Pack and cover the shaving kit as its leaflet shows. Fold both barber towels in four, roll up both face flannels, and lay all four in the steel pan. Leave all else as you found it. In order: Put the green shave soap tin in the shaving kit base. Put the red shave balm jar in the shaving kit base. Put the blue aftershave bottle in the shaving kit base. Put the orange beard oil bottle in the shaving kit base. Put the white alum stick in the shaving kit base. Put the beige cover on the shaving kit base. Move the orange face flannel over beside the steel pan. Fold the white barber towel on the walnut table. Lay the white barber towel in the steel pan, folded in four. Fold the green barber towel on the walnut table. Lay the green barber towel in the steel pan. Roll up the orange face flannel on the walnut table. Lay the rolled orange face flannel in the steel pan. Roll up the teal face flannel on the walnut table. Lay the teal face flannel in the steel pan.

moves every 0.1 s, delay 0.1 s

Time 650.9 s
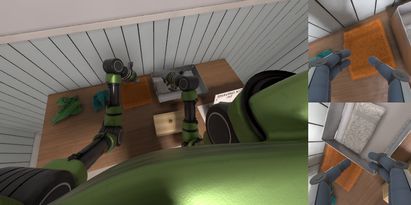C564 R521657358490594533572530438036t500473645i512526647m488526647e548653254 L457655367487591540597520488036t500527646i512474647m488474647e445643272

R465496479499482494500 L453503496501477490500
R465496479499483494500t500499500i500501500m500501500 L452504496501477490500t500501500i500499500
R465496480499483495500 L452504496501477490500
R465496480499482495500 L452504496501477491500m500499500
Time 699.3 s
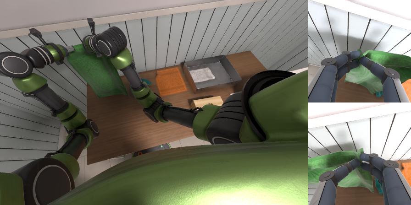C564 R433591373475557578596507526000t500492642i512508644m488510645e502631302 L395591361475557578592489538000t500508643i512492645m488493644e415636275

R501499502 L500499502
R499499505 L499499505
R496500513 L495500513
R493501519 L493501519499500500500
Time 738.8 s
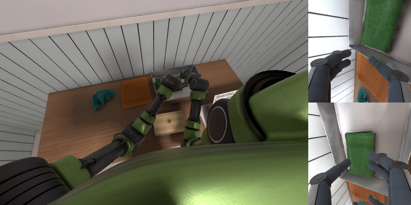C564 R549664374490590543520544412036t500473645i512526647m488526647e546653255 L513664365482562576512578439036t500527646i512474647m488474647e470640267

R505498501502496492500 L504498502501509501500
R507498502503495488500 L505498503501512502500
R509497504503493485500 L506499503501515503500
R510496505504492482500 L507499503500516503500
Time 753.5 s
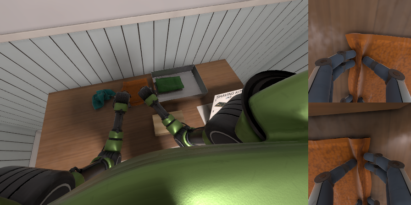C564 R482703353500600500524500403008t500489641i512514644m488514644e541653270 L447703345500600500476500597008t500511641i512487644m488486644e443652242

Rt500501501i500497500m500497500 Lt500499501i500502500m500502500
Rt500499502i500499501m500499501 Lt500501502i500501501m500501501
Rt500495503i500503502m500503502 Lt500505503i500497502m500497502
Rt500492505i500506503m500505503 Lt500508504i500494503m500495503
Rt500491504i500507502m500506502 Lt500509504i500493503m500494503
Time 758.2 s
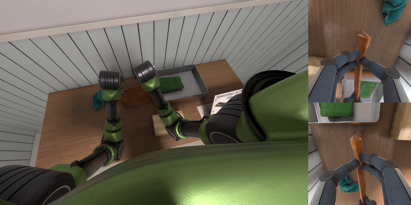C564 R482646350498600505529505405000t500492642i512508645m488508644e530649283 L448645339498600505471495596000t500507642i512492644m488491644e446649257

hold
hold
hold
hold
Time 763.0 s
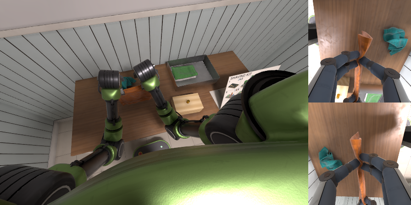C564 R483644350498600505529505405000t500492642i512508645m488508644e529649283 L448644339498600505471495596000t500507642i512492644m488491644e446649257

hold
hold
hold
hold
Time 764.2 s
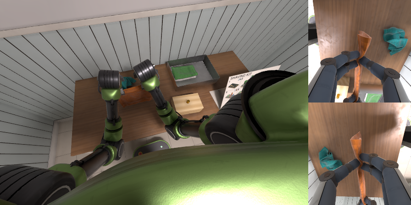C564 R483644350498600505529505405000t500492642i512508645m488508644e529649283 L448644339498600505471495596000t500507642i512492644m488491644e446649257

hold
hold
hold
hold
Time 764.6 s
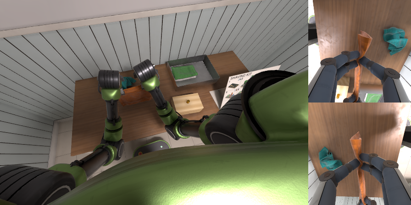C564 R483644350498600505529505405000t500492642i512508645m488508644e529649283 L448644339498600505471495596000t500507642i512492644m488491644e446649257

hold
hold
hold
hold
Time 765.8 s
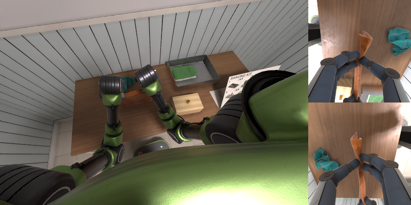C564 R484647343499600503529503404000t500492642i512508645m488508644e533651278 L450647332499600503471496596000t500507642i512492644m488491644e446651251

R511517466497500499500 L510517465
R510519468497500499500 L509518467497500499500
R509520472497500499500 L508520471497500499500
R507522478497500499500 L507522478497500499500
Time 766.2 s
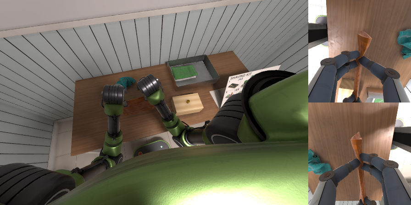C564 R488653333500600501530501405000t500492642i512508645m488508644e540653270 L453653322500600501470499595000t500507642i512492644m488491644e444653240

R503523490 L503523489
R499523502 L500524501
R495522514500500500500 L496523513
R493522523501500501500 L493522522501500500500
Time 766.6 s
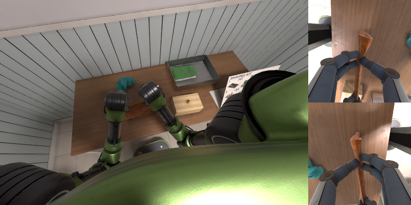C564 R489661329501600498530498405000t500492642i512508645m488508644e545653265 L454661318500600498470502595000t500507642i512492644m488491644e443653233

R492521527502500501500 L491521527502500500500
R491522528 L490522528503500501500
R492523528503500501500 L491523528
R491524528 L491524527503500501500
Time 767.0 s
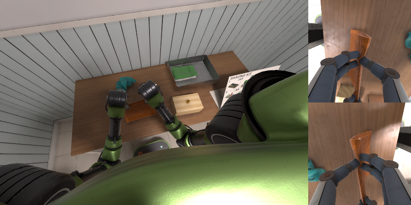C564 R486667336500600499530499405000t500492642i512508645m488508644e544653266 L452667325500600499470501595000t500507642i512492644m488491644e443653235

R491525527503500501500 L491525527503500501500
R492526527503500501500 L491526527503500501500
R492526526503500501500 L491526527503500501500
R492526526503500501500 L491526527
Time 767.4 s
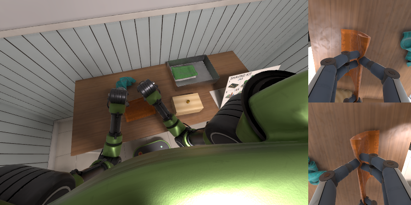C564 R484675345500600501530501405000t500492642i512508645m488508644e542653269 L449675334499600501470499595000t500507642i512492644m488491644e443653238

R492526526503500501500 L491526526503500500500
R492526527 L491526526
R491525527 L491525527
R491524528502500501500 L491525527502500501500
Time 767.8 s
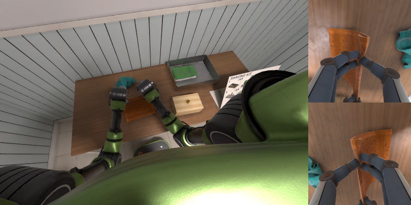C564 R481684355499600504530504405000t500492642i512508645m488508644e539652273 L446684344499600504470496595000t500507642i512492644m488491644e443652243

R491524528 L491524528
R491524528 L491524528
R491524528 L491524528
R492524528500500500500 L491524527500500500500
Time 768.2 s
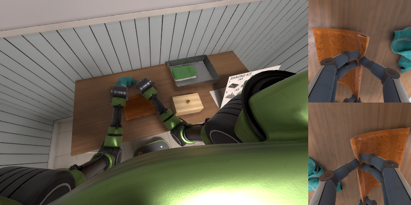C564 R478692364499600505530505405000t500492642i512508645m488508644e536651278 L443692353498600505470495595000t500507642i512492644m488491644e443651249

R492525527499500500500 L491525527499500499500
R492525525498500499500 L492525525498500499500
R493524523497500499500 L492524523498500499500
R494521519497500499500 L494521519497500499500
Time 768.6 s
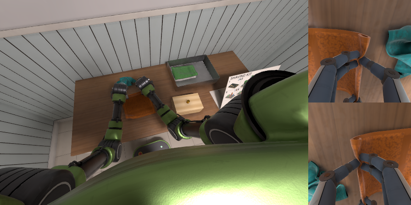C564 R475699372499600503530504405000t500492642i512508645m488508644e532650283 L441699361499600503470497595000t500507642i512492644m488491644e443650256

R496515513 L496516513
R497510508499500500500 L497510508
hold
hold
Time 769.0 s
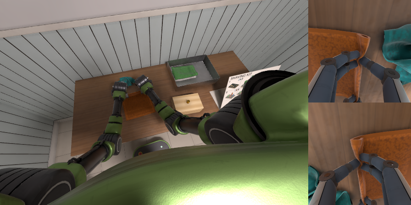C565 R474705376500600500530500405000t500492642i512508645m488508644e529648288 L439705366500600500470500595000t500507642i512492644m488491644e443647262

hold
hold
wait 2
R501499500
hold
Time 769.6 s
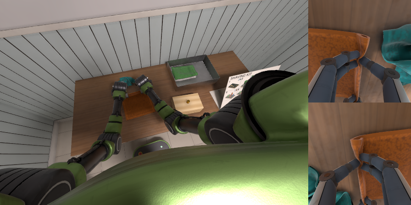C564 R473706377500600500530500405000t500492642i512508645m488508644e529647289 L439706366500600500470500595000t500507642i512492644m488491644e443647262

hold
R501500499 L501499498
R501500498502500500500 L501500498501500500500
R502501496504500501500 L501500496504500501500
R502501494507500502500 L502501494507500502500
R503501491509499503500 L503501491509500503500
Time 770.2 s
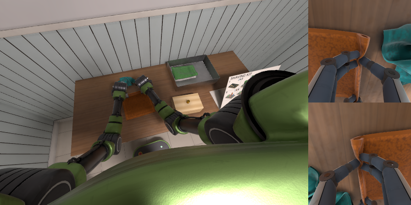C565 R474706377499600503530503405000t500492642i512508645m488508644e530648287 L439706366500600502470498595000t500507642i512492644m488491644e443648260

R503500490511499504500 L503501490511500504500
R504501489512500504500 L503502489512500504500
R504502489513500504500 L503502489513500504500
R504503489514500505500 L503502489514500504500
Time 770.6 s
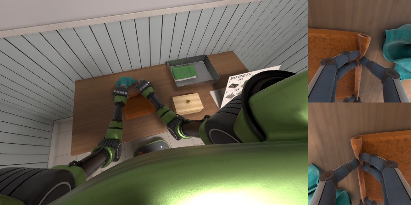C564 R474707375496599514530515406000t500492642i512508644m488508644e534651280 L440707364496599514470486594000t500507642i512492644m488491644e443651251

R503503489514500505500 L503503489514500504500
R503503489514500505500 L504503489514500505500t500487493
R503503490513500504500 L504504489514500505500
R504504490513500504500 L503503490514500505500
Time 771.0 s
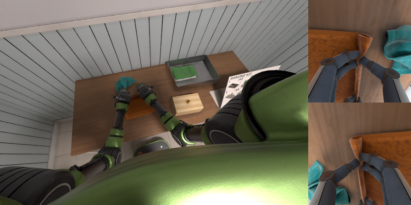C564 R475708372491596527529528408000t500492642i512508644m488508644e539652274 L441708361492596526471472592000t500507642i512492644m488491644e443652244

R503504491513500504500 L503503491513500504500
R503503492512500504500 L502503492512500504500
R502502492511500503500 L502503492510500503500
R502502494508500503500 L502502494508500502500
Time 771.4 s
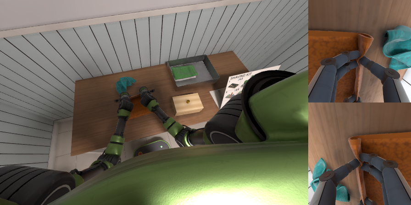C564 R476709370488591540527542413000t500492642i512507644m488508644e543653268 L441709359487591540472458587000t500507642i512492644m488491644e443653237

R501501496
R501500498503500501500 L501500498503500501500
R501500498
hold
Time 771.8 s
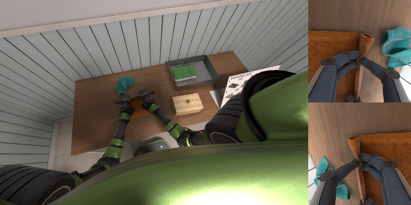C564 R476709369485588546526548416000t500492642i512507644m488508644e545653265 L442709358486588546473452584000t500507642i512492644m488491644e443653233

hold
hold
hold
L500500498501500500500
R501500499501500501500
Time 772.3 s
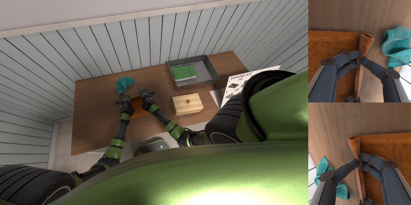C564 R476709369486587546526549417000t500492642i512507644m488508644e546653265 L442709358485587546474451583000t500507642i512492644m488491644e443653233

R501500498503500501500 L500501497503500501500
R502501496506500502500 L501501496505500502500
R502502494508500502500 L501502494508500503500
R503502493509500503500 L502502493510500503500
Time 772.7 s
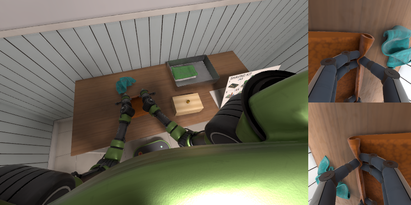C564 R477710368484585550525552418000t500492642i512507644m488508644e546653264 L442710357484586549474448582000t500507642i512492644m488491644e443653232

R503503492510500503500 L502502492511500503500
R503503492511500503500 L503502492511500503500
R502502493510500503500 L502502492510500503500m500511496
R502502494509499503500 L502502494508500503500
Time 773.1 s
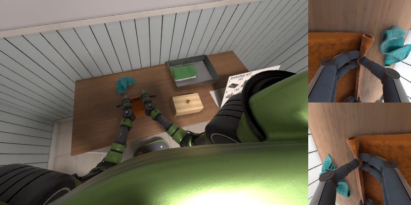C564 R477710367482579558524561424000t500492642i512507644m488508644e549653261 L442710356481579558476439575000t500507642i512492644m488491644e442653228

R501501495 L502501495506500502500
R501501496504500502500 L501501497504500501500
R500500498503500501500
hold
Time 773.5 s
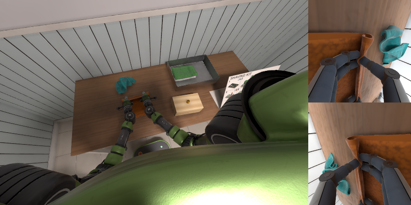C564 R477711365480575563522567429000t500492642i512507644m488508644e550653260 L443711354480575563477434571000t500508642i512492644m488492644e441653226

L500499499501500500500
R501499499
hold
R501499499
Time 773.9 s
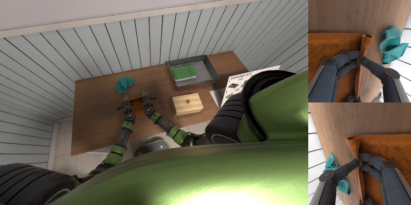C564 R477711365480574564522567429000t500492642i512507644m488508644e551653260 L443711354480574564477433571000t500508642i512492644m488492644e441653226

R501499499499500500500t500514493
R501499500497500499500t500509496i500493497m500493497 L500499499497500500500t500491496i500507497m500507497
R500499500494500498500t500500501i500501501m500501501 L500499499495500499500t500501501i500499501m500499501
R500499500493500498500t500493503i500507502m500507502 L500498500492500498500t500508503i500494502m500494502
R500498500491500497500t500490503i500510502m500509502 L499499500491500497500t500510503i500491502m500491502
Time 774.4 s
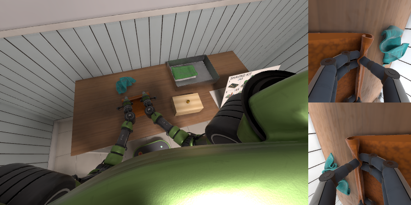C564 R478711365480576562523565428000t500491643i512508645m488508645e550653260 L443711354480576562477435572000t500508643i512492644m488491645e441653226

R500498501490500497500t500490502i500510501m500509501 L500498501490500496500t500510503i500491502m500492502
R499498501489500496500i500506501m500505501 L500498501489500496500t500507501i500494501m500494501
R499498502488500496500t500497500m500504500 L500499502488500496500t500503500
R499499501487500496500t500498500i500504501m500504501 L500499502487501496500t500502500i500496500m500495500
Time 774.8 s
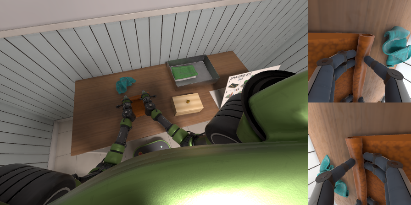C564 R478711366483582554525557421019t500481646i512517646m488517646e549653261 L442711354483582554475443578018t500519646i512483647m488484647e442653228

R499499502486500496500i500504500m500504500 L500499502487501496500t500501500
R498499501486500496500t500497500i500505500m500506500 L500499502486501496500t500503500i500495500m500494500
R498499501486499496500t500498500i500505500 L500499502486500495500i500495500m500495500
R499499501487499496500t500497500i500506500m500506500 L500499502486500495500t500503500i500494500m500493500
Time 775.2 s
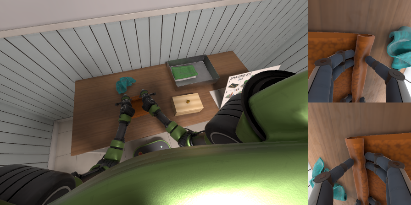C564 R477711366487590542526544414024t500479646i512520646m488520646e546653264 L442711355486590542473456586023t500521646i512481646m488480646e442653232

R499499501487499496500 L500499501487500495500i500495500
R499499501487499496500t500497500i500506500m500505500 L500499502487501496500t500503500i500494500m500494500
R499499502487500496500 L500499501487500496500m500495500
R499499502487500496500i500502500m500501500 L500498502487500496500
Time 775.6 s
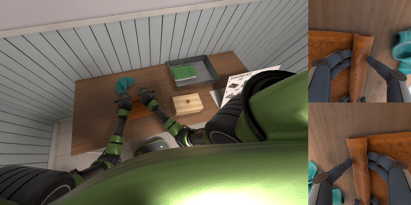C564 R477711366491595528529530409032t500476646i512525646m488525646e542653269 L442711355491596528471470591032t500524646i512475646m488475646e443653238

R499499501490500497500m500498500 Li500500501m500500501
Ri500498500 Lt500498499i500500501m500500501
Lt500492498i500505499m500505499
Ri500498500 L500499499499500500500t500486495i500510497m500510497
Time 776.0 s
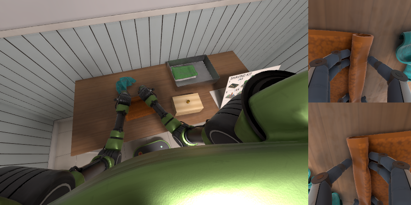C564 R477711367494598517530518406034t500475646i512526646m488525646e539652273 L442711355495598517470482594035t500525645i512473647m488472647e443652243

Lt500487496i500510497m500511497
Ri500499500 Lt500494498i500506499m500506499
Lt500500501i500501500
Lt500503502i500499501m500499501
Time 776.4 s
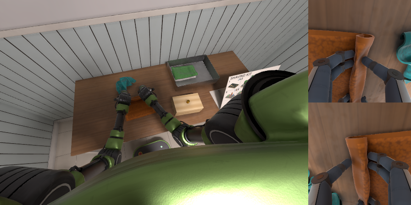C564 R477711367494598516530517406033t500475646i512525646m488525646e539652274 L442711356495598517470482594013t500512641i512482644m488482644e443652244

Lt500503502i500498501m500498501
Lt500502502
Lt500502501i500499501
Li500499501m500499501
Lt500501501
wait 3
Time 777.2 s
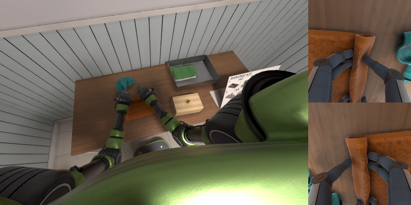C564 R477711367494598516530517406033t500475646i512525646m488525646e539652273 L442711356494598517470482594020t500517645i512480646m488479646e443652244

R500499501498500499500t500497499i500502500m500502500 L500499500497500499500t500501500
R500499502495500498500t500496499i500504500m500504500 L500499501495500498500t500503500i500499500m500499500
R500499503493500497500t500495500i500505500m500505500 L499499503492500497500t500511500i500493500m500493500
R499499503491500497500 L499500503491500497500t500513500i500491500m500491500
R499499503489500496500 L499500503489500496500
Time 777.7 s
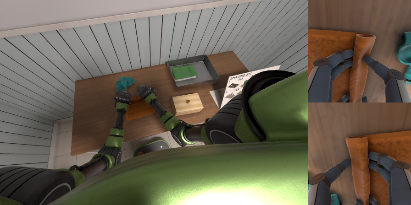C564 R477711367496599513530513406039t500471645i512528646m488528646e537652276 L442711356496599512470487594025t500520645i512478646m488478646e443652246

R499500502486500496500 L499500502487500496500
R499501502485500495500 L499500502485500495500
R499501502484500495500 L499501502484500495500
R499501503484500495500 L499501503484500495500
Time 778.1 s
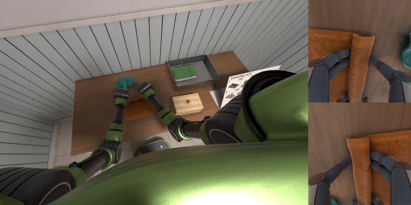C564 R477711368500600499530499405043t500469646i512530646m488530646e533650282 L442711357500600499470501595043t500530645i512471646m488471646e443650254

R500501503484500495500 L500501503484500495500
hold
R500499500493500498500 L500499500493500498500
hold
